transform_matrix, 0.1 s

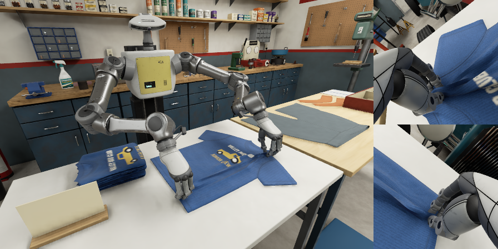R 807 -207 17, 2 0 -100, 100 0 2, 0, tips 19 49 131, 25 63 135, 6 61 134, -11 59 131. L 809 215 17, 2 0 -100, -100 0 -2, 0, tips 18 -48 132, 25 -64 135, 7 -62 135, -11 -58 131. Base. Camera 1194 -411 450, -79 46 -41, 51 86 -3
right matrix: 0.002 1.000 0.023 0.807 1.000 -0.002 -0.001 -0.207 -0.001 0.023 -1.000 0.017; gripper: 0.000; thumb: 0.019 0.049 0.131; index: 0.025 0.063 0.135; middle: 0.006 0.061 0.134; ring: -0.011 0.059 0.131
left matrix: -0.001 -1.000 0.019 0.809 -1.000 0.001 0.000 0.215 0.000 -0.019 -1.000 0.017; gripper: 0.000; thumb: 0.018 -0.048 0.132; index: 0.025 -0.064 0.135; middle: 0.007 -0.062 0.135; ring: -0.011 -0.058 0.131
base: 0.000 0.000 0.000

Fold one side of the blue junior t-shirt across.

right matrix: 0.002 1.000 0.022 0.806 1.000 -0.002 -0.002 -0.208 -0.002 0.022 -1.000 0.027; thumb: 0.020 0.068 0.122; index: 0.023 0.048 0.129; middle: 0.006 0.054 0.131
left matrix: -0.001 -1.000 0.023 0.809 -1.000 0.001 0.002 0.216 -0.002 -0.023 -1.000 0.027; thumb: 0.020 -0.068 0.122; index: 0.023 -0.048 0.129; middle: 0.006 -0.055 0.131; ring: -0.011 -0.059 0.131
